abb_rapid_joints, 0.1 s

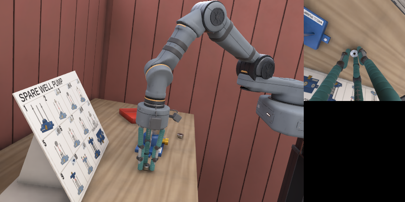R joints -9 -26 54 97 -9 34 -49, 540 252 19, 0 0 -100, -97 25 0, 28. Torso joints 801. Base. Camera 461 1018 410, 11 -97 -23, -98 -14 13
MoveAbsJ [-8.6,-26.4,53.8,96.8,-8.6,34.3,-49.4], vmax, fine, tool0;
g_MoveTo 28.3;
Set_torso [801.5];
Set_base [0.0,0.0,0.0];

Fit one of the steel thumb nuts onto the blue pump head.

MoveAbsJ [-8.5,-26.5,53.3,96.9,-8.7,34.8,-50.3], vmax, fine, tool0;
g_MoveTo 23.3;
